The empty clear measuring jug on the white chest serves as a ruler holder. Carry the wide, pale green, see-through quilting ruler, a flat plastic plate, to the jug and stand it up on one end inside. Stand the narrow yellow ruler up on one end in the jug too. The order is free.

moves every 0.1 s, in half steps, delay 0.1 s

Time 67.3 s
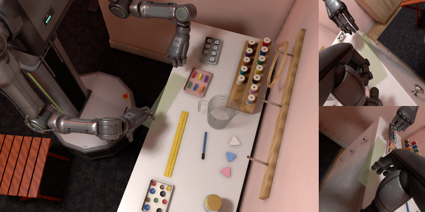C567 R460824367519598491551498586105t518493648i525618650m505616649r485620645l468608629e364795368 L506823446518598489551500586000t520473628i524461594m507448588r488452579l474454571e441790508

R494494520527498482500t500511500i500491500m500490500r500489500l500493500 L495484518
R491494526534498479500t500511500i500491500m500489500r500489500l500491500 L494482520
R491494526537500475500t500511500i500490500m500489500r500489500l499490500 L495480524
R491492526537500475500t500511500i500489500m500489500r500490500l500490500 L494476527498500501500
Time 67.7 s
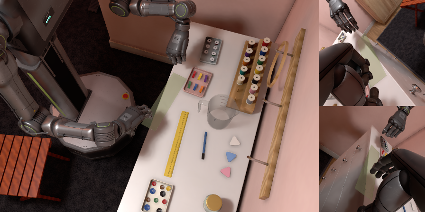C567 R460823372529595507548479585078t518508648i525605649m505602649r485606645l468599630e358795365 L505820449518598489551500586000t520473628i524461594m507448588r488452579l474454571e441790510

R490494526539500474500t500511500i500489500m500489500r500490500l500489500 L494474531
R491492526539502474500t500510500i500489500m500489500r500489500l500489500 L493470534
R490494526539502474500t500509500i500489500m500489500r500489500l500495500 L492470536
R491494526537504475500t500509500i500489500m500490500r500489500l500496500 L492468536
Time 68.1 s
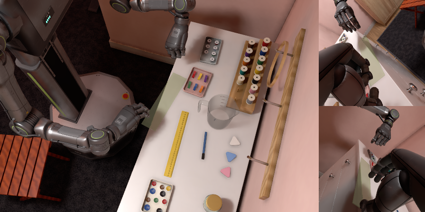C567 R459821377543586527544454577051t518521648i525591649m505588649r485593645l467585630e350794364 L504816454518598489551501586000t520473628i524461594m507448588r488452579l474454571e442790515

R490494526537504475500t500510500i500494500m500495500r500489500 L492468536
R491494526536506473500t500503500i500494500m500496500r500495500 L492468536
R491492526536508473500t500504500r500496500 L492470536
R491492526536508473500t500502499i500497499 L492470536
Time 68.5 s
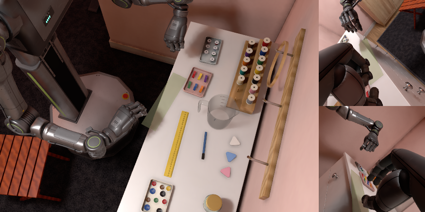C567 R459820382556571543537432564033t518529648i525581649m505580649r485582645l467583630e345794366 L503811460518598489551501586000t520473628i524461594m507448588r488452579l474454571e443789521

R494492527537510475500t499500500i500499500r499500500 L491468534
R494492527537510475500t500501500i500501500m500501500r499500500 L492468536
R497492528536512473500i500501500m499500500r500499500 L491468534
R499492527535512474500 L490470533
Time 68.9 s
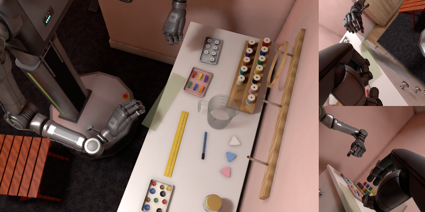C567 R458818386568551553528415545031t518531648i525580649m505580649r485581645l467583630e342795372 L502806466518598489550501586000t520473628i524461594m507448588r488452579l474454571e444788528

R499492529535514474500 L491472530
R499492529535514476500 L492476527
R499492529535516476500m501500500 L492478523
R501490528533516477500 L494480520
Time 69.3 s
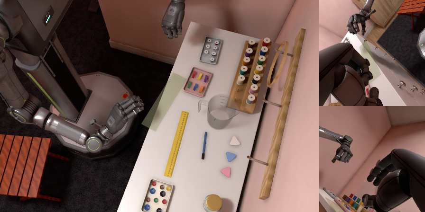C567 R459815391579528555517405524030t518532648i525580649m504579649r485580645l467583630e344796381 L501801471518598489550501586000t520473628i524461594m507448588r488452579l474454571e446786535

R501490528532516478500 L495482518
R501490523526512480500 L494486516
R500492520520510485500 L494488511
R498494512513506490500
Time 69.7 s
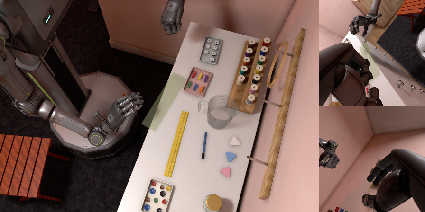C567 R460813396586508551506400506030t518532648i525580649m505580649r485580645l467583630e347797390 L500799474517598489550501586000t520473628i524461594m507448588r488452579l474454571e447784540

L497494503
hold
hold
hold
R498500501 L497500499
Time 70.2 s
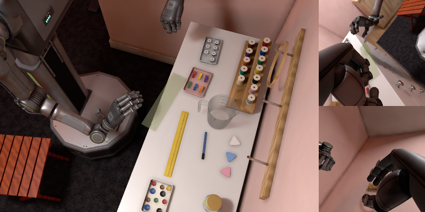C567 R460812397587503549503400502030t518532648i525580649m505580649r485580645l467583630e348797392 L500798475517598489551501586000t520473628i524461594m507448588r488452579l474454571e447784541

R498508501e502512499 L497508499e502512495
R497524499e502526499 L497524499e502526495
R499542498e504542498 L497542499e500542496
R499558498e507550495 L497556499e496552495
R500562500e507554497 L497562499e496556495
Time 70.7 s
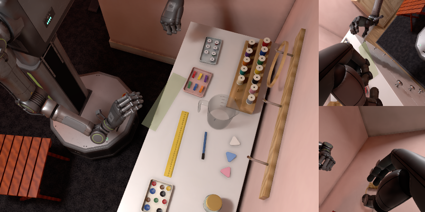C567 R460816397587504549503400502030t518532648i525580649m505580649r485580645l467583630e349800392 L500802475517598489551501586000t520473628i524461594m507448588r488452579l474454571e447787541

R497558499e504554498 L498558501e498556496
R497554499e502554499 L498554501e501554497
R497550499e500554500 L498550501e502554499
R498554501e502554499 L497552499e501554497
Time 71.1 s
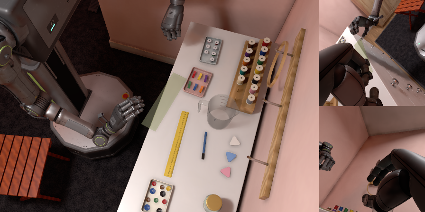C567 R460826396587503549503400502030t518532648i525580649m505580649r485580645l467583630e349809392 L500812475517598489551501586000t520473628i524461594m507448588r488452579l474454571e446797541

R498552501e502554499 L497552499e501554497
R498552501e500554500 L497550499e503554497
R497544499e496554502 L497544499e506552499
R497532499e493548503 L497532499e509544500
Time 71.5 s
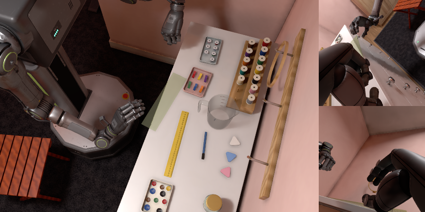C567 R460836397587504549503400502030t518532648i525580649m505580649r485580645l467583630e349819392 L500821475517598489551501586000t520473628i524461594m507448588r488452579l474454571e446806540

hold
L498504501
hold
hold
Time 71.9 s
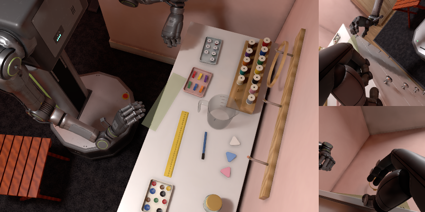C567 R460840397587504550503400502030t518532648i525580649m505580649r485580645l467583630e348825392 L500826475517598489551501586000t520473628i524461594m507448588r488452579l474454571e447811541

hold
R511500495
R525500491
R537500486
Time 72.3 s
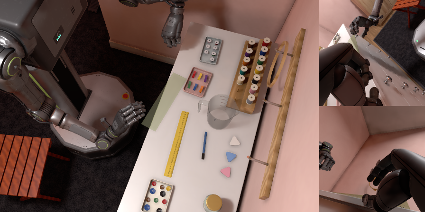C567 R461840396587503549503400502030t518532648i525580649m505580649r485580645l467583630e349825392 L500826475517598489551501586000t520473628i524461594m507448588r488452579l474454571e447811541

R541500484
R540500482
R539500483
R537500484
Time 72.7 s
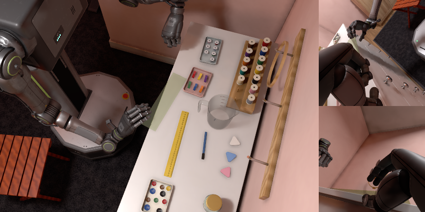C567 R468840394587503550503400502030t518532648i525580649m505580649r485580645l467583630e355825389 L500826475517598489551501586000t520473628i524461594m507448588r488452579l474454571e447811541

R534498487
R522498490
R511498495
hold
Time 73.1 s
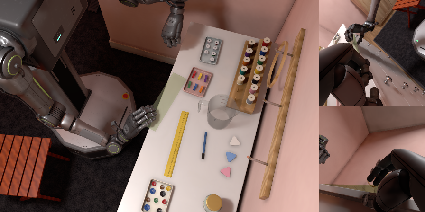C567 R473840392587503550503400502030t518532648i525580649m505580649r485580645l467583630e361825385 L500826475517598489551501586000t520473628i524461594m507448588r488452579l474454571e447811541

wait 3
Rt500502500i500499500m500498500r500498500l500498500
Rt500505500i500496500m500495500r500495500l500495500
Rl500495500
Rt500504500i500496500m500495500r500495500l500495500
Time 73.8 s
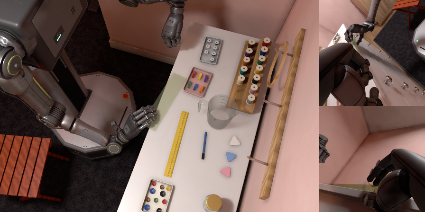C567 R474840392587504549503400502027t518533648i525579649m505578649r485578645l467581630e361825385 L500826475517598489551501586000t520473628i524461594m507448588r488452579l474454571e447811541

Rt500504500i500496500m500495500r500495500l500495500
Rt500504500i500496500m500495500r500495500l500495500
Rt500504500i500496500m500495500r500495500l500495500
Rt500504500i500496500m500495500r500495500l500495500
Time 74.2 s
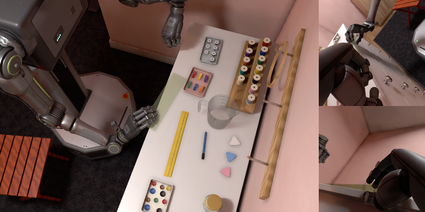C567 R474840392587504549503400502016t518539648i525574649m505571649r485571645l467574630e361825385 L500826475517598489551501586000t520473628i524461594m507448588r488452579l474454571e447811541

Rt500504500i500496500m500495500r500495500l500495500
Rt500504500i500496500m500495500r500495500l501495500
Rt500504500i500495500m500495500r500495500l501495500
Rt500504500i500495500m500500499r500499500l500496500
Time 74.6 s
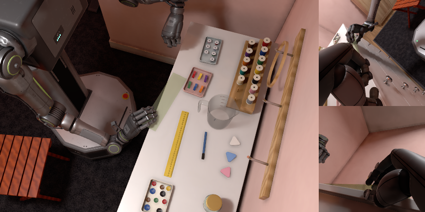C567 R474840392587504549503400502006t518543648i525569649m505566650r485566645l467568630e361825385 L500826475517598489551501586000t520473628i524461594m507448588r488452579l474454571e447811541

Rt500505500i500495500m500501499
Rt499500500i500495500l500499500
Rt501510496i500495497m500494498r500497499l500497500
Rt502522490i499488494m500491497r501495498
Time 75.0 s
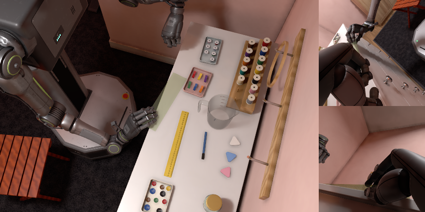C567 R474840391587503549503400502001t518547648i525565650m505566649r485565645l467564630e361825385 L500826475517598489551501586000t520473628i524461594m507448588r488452579l474454571e447811541

R500496500t504532485i498484492m500490496r501494498l501498499
R497478499r501495498l501497499
R499456498500498500500i499484493m501491496
R505432496496494500500t504529487l501499500
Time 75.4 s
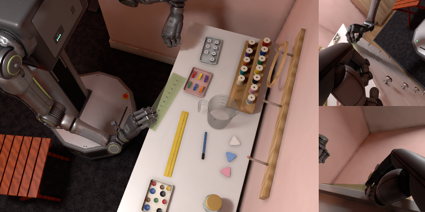C567 R474839392587504549503400502000t518549647i523564649m504564649r485563645l467562630e361825385 L500826475517598489551501586000t520473628i524461594m507448588r488452579l474454571e447811541

R515416494488490498500i500482492
R528400488478484499500
R537390486469480498500
R545384483463480496500
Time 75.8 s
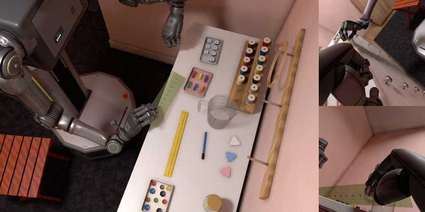C567 R476827391584507554503400508000t519550647i524565649m505563649r486561644l468561630e359825383 L500826475517598489551501586000t520473628i524461594m507448588r488452579l474454571e447811541

R547386484461480495500
R550392485460480493500
R555400485460480493500t502527487r500499500l500499500
R561412484462480493500
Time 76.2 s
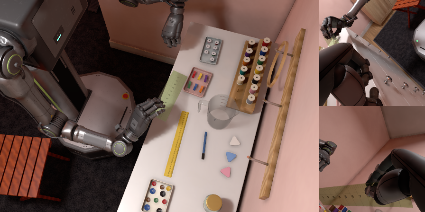C567 R484808388577519561499405531000t519550647i523566649m505563649r486561644l468561630e367823370 L500826475517598489551501586000t520473628i524461594m507448588r488452579l474454571e447811541

R567420484461480491500
R572426484461480491500
R577430486459480492500
R578432488457480492500
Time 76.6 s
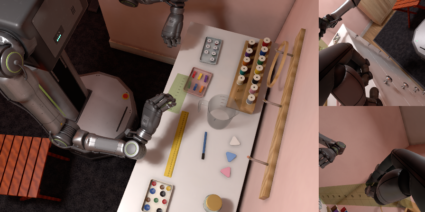C567 R495795386571530564490415551000t519550647i523566649m505563649r486561644l468560630e385816356 L500826474517598489551501586000t520473628i524461594m507448588r488452579l474454571e447811541

R579432492458482494500
R580428498458484494500
R579424507456488495500
R579418516455490496500t501527487i500480491m500491495r500498499
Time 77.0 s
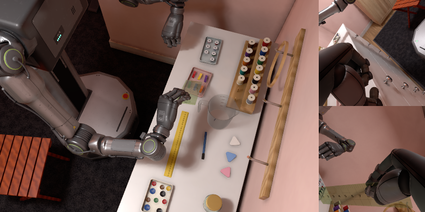C567 R509785384565544563480430569000t519550647i523566649m505563649r486561644l468560630e406804347 L500826474517598489551501586000t520473628i524461594m507448588r488452579l474454571e447811541

R576410524454494498500
R572400530454498500500
R569392533454504500500
R563384536455508502500
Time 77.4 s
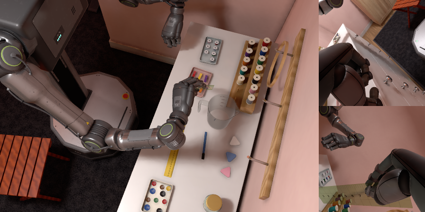C567 R522771387562558552476451584000t519550647i524566649m504563649r485561644l468560630e427789346 L500826475517598489551501586000t520473628i524461594m507448588r488452579l474454571e447811541

R561382535456512504500
R555382531457516508500
R549390527461518510500
R543404518462522512500
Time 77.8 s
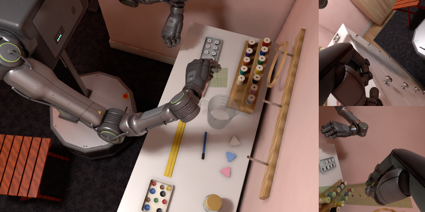C567 R534753392562571532482474595000t519550647i524566649m504563649r485561644l468560630e445771351 L500826475517598489551501586000t520473628i524461594m507448588r488452579l474454571e447811541

R541422513464524513500t500526488r500499500
R535446506468528516500
R532470499470530517500
R528494494473530518500
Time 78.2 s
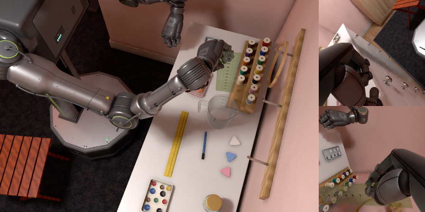C567 R541740393558581507496494600000t519550647i524566649m504563649r485561645l468560630e457754358 L500826475517598489551501586000t520473628i524461594m507448588r488452579l474454571e447811541

R524512490474526516500
R518520490478522514500
R509520492483516512500
R502512495490510507500
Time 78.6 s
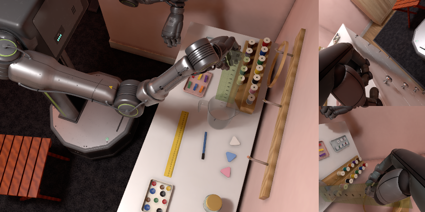C567 R546741391549586486512510599000t519550647i524566649m504563649r485561645l468560630e461747366 L500826475517598489551501586000t520473628i524461594m507448588r488452579l474454571e447811541

hold
hold
hold
hold
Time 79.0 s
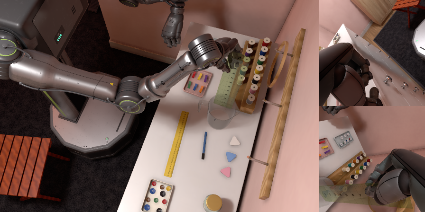C567 R546742391545587480516515598000t519550647i524566649m504563649r485561645l468560630e462746368 L500826475517598489551501586000t520473628i524461594m507448588r488452579l474454571e447811541

R497498499
R497502499
R497520499502496499500
R497544499501492497500
R498572501499490498500
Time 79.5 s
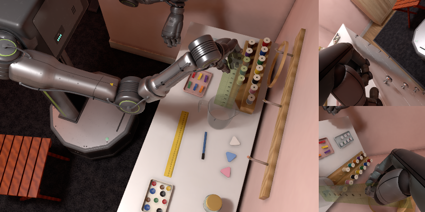C567 R547744391546587480515514598000t519550647i524566649m504563649r485561645l468560630e462747368 L500826475517598489551501586000t520473628i524461594m507448588r488452579l474454571e447811541

R499590503499492498500
R498598505498494501500t499525488m501490495
R499602507496498502500
R499600507
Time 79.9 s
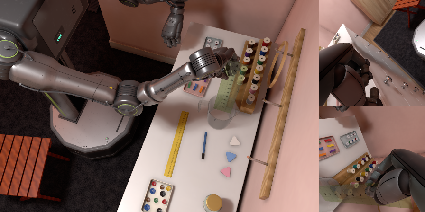C567 R547760391547587482510515598000t518550647i524565649m504563649r485561645l468560630e459756370 L500826475517598489551501586000t520473628i524461594m507448588r488452579l474454571e447811541

R499596507496500502500
R499580507494500501500
R499562507494500501500
R500548509492500501500
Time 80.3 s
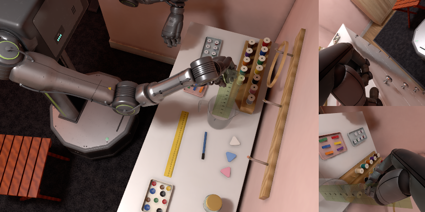C567 R548775393546586480510518598000t518550647i524565649m504563649r485561645l468560630e455765374 L500826475517598489551501586000t520473628i524461594m507448588r488452579l474454571e447811541

R500540509493500503500
R500538509491500504500
R500534509491500504500
R498524505
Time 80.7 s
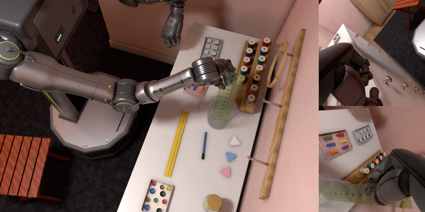C567 R548783394544586475510523597000t518550647i524565649m504563649r485561645l468560630e453769378 L500826475517598489551501586000t520473628i524461594m507448588r488452579l474454571e447811541

R497510503
hold
hold
hold
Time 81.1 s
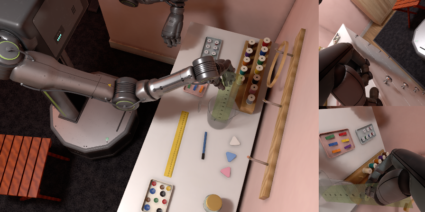C567 R548785395544586474509525596000t518550647i524565649m504563649r485561645l468560630e453769380 L500826475517598489551501586000t520473628i524461594m507448588r488452579l474454571e447811541

R498500501t499513495i500490496m501495498
R499500503t500501500i500499500m500499500r500499500
R500500504t500499500i500501500m500501500r500501500l500501500
R501500506
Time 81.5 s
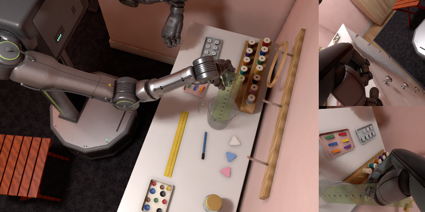C567 R548786395543586474509525596000t518548647i524566649m504563649r485561645l468560630e453769380 L500826475517598489551501586000t520473628i524461594m507448588r488452579l474454571e447811541

R499500507t500500499i500501499m500501499r500502500l500502500
R499498507t500500499i500501500m500501500r500502500l500502500
R497498508t500496500i500505500m500505500r500505500l500505500
R492496508t499490500i500509500m500510500r500512500l500508500
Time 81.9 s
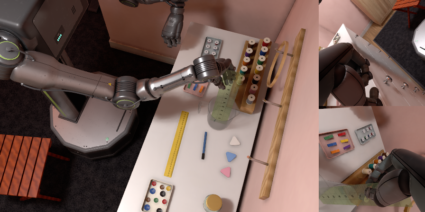C567 R549786397543586474509525596002t518547647i524568649m504565649r485563645l468563630e454769381 L500826475517598489551501586000t520473628i524461594m507448588r488452579l474454571e447811541

R476492510t499487501i500511500m500512500r500512500l500512500
R460488513t500487501i500511500m500512500r500509500l498515500
R444484518t500488501i501511500m501511500r500511500l500516500
R434482520t500489500i501511500m501511500r500511500l500513500
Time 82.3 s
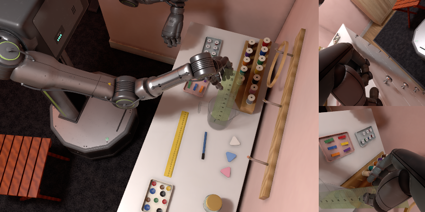C567 R545785399544586474509525596029t518533648i524581649m504579649r485576645l467578630e452771383 L500826475517598489551501586000t520473628i524461594m507448588r488452579l474454571e447811541

R436482519t500488500i500511500m500511500r500515500l501514500
R445484515i500507500m500509500r500511500l500511500
R465490509i500503500
hold
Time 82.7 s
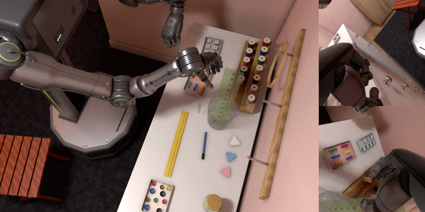C567 R535782402544586474509525596054t518520648i525593649m505592649r485592645l467594630e448777387 L500826475517598489551501586000t520473628i524461594m507448588r488452579l474454571e447811541

Rt500499500
hold
hold
hold
hold
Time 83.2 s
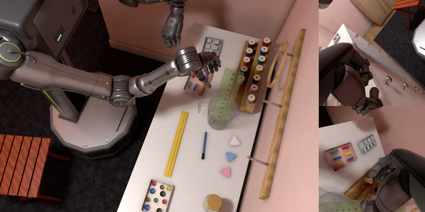C567 R534782402544586474509525596056t518519648i525593649m505593649r485593645l467596630e448778388 L500826475517598489551501586000t520473628i524461594m507448588r488452579l474454571e447811541

hold
R495496498
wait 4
Rt500499500i500502500m500499500
Rt500492502i498509502m500488496r500493498l500498500
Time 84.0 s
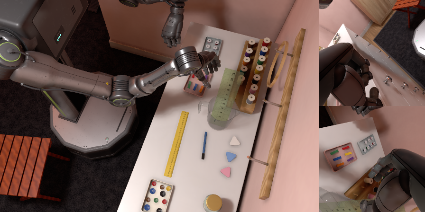C567 R534782402543586474509525596056t518519648i525593649m505593649r485593645l467596630e448778388 L500826475517598489551501586000t520473628i524461594m507448588r488452579l474454571e447811541

Rt500481502i496519502m501467475r501473486l503480497
Rt501477500i494526499m502461452r502459462l507457479
Rt500477497i495518498m502474453r503465445l507454453
Ri497512497m502492467r502482454l504473446
